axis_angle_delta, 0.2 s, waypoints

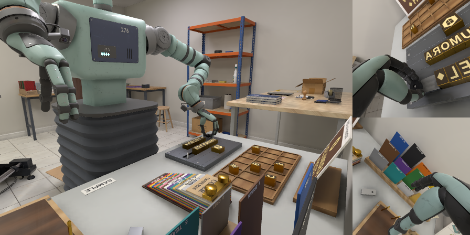R 381 -314 249, 0 0 -100, 100 0 0, 81, tips 13 -10 103, 18 89 104, 3 90 105. L 272 313 36, 1 0 -100, -92 -39 -1, 19, tips 15 -22 104, 20 -53 105, 5 -54 105. Base. Camera 713 -421 303, -64 74 -22, 76 65 0

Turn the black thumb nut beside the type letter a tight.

right position: 0.0 0.1 0.0; thumb: 0.0 0.0 0.0; index: 0.0 0.0 0.0; middle: 0.0 0.0 0.0
left position: -0.1 0.1 0.0; rotation: 0.00 0.01 -1.00 46.6; gripper: 0.1; thumb: 0.0 -2.4 -0.8; index: -0.2 1.2 -0.4; middle: -0.1 1.1 -0.4
base: 0.1 0.0 0.0
